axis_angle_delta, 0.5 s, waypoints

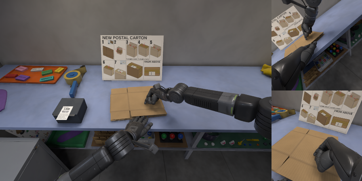R 619 -79 822, -5 54 -84, 99 10 1, 0, tips 21 44 80, 17 48 125, 6 43 74, -10 40 66, -22 39 60. L 420 -39 792, 10 -18 -98, -95 28 -15, 27, tips 55 -104 74, 26 -142 100, 4 -150 106, -18 -142 100, -40 -121 88. Base. Head -2 37. Camera 109 -4 1360, 75 -2 -66, -3 -100 0

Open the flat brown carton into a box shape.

right position: -0.2 0.0 -0.9; rotation: -0.67 0.73 0.14 0.8; thumb: 0.0 0.0 0.0; index: -0.2 0.8 0.2; middle: 0.0 0.0 0.0; ring: 0.0 0.0 0.0; little: 0.0 0.0 0.0
left position: 1.7 0.2 0.2; rotation: 0.12 -0.99 0.01 6.4; gripper: 2.9; thumb: 0.1 0.1 0.0; index: 0.0 -0.2 -0.3; middle: -0.1 -0.7 -0.9; ring: 0.0 -0.6 -0.6; little: -0.1 -0.2 -0.3
base: 0.0 0.0 0.0
